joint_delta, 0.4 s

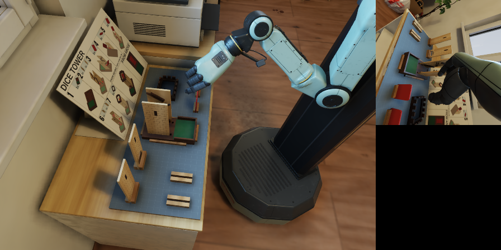R joints 41 -10 139 26 -83 -72, 442 -205 912, 30 -48 -83, 88 47 5, 40, tips 20 15 149, 20 96 150, 8 52 90, -13 48 80. Torso joints 619. Base. Camera 735 295 1527, -26 -49 -83, -90 44 3

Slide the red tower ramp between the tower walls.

R650450428711480138499t500500500i500501500m500500500r500500499
